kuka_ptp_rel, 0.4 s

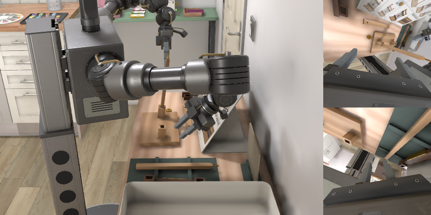R joints 111 46 -122 127 -56 43 -26, 298 -234 133, -61 28 -74, 16 -87 -47, 32. L joints 108 65 -98 129 -56 35 153, 374 233 207, -17 -62 -77, -19 -74 64, 110. Torso joints 656. Base. Camera -36 -1347 840, 21 86 -47, 97 -25 -3

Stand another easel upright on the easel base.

R: PTP_REL {A1 -5.67, A2 -0.06, A3 -2.66, A4 -6.41, A5 -7.77, A6 -6.60, A7 17.16}
L: PTP_REL {A1 -0.06, A2 0.04, A3 -0.03, A4 0.09, A5 0.05, A6 -0.11, A7 -0.02}
